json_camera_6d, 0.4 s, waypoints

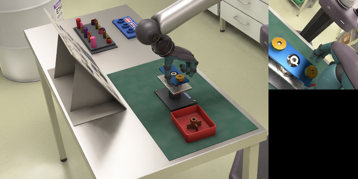R 150 -43 1476, 10 83 55, 85 -36 39, 64, tips 15 7 124, 24 87 126, 6 86 125, -10 40 64, -21 39 59. Base. Camera 903, -10 -83 -55
{"arm": {"position": [0.150, -0.043, 1.476], "rotation": [-0.518, -0.428, 0.740, 0.850, -0.357, 0.389], "gripper": 0.064, "thumb": [0.015, 0.007, 0.124], "index": [0.024, 0.087, 0.126], "middle": [0.006, 0.086, 0.125], "ring": [-0.010, 0.040, 0.064], "little": [-0.021, 0.039, 0.059]}, "base": [0.000, 0.000, 0.000]}

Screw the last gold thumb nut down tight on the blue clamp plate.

{"arm": {"position": [0.149, -0.057, 1.467], "rotation": [-0.630, -0.376, 0.680, 0.771, -0.413, 0.485], "gripper": 0.064, "thumb": [0.015, 0.007, 0.124], "index": [0.024, 0.087, 0.126], "middle": [0.006, 0.086, 0.125], "ring": [-0.010, 0.040, 0.065], "little": [-0.021, 0.039, 0.059]}, "base": [0.000, 0.000, -0.001]}
